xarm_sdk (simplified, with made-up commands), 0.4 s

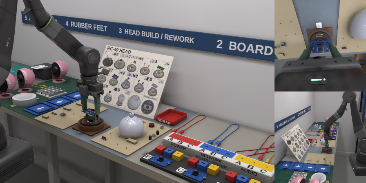R 400 -226 84, 2 0 -100, -19 -98 0, 63. Base. Camera -630 -959 596, 84 43 -33, 45 -89 1
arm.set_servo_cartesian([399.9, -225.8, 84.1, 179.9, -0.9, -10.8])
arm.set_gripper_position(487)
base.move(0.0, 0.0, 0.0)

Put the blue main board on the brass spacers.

arm.set_servo_cartesian([399.5, -225.3, 68.8, 179.9, -0.9, -10.8])
arm.set_gripper_position(449)
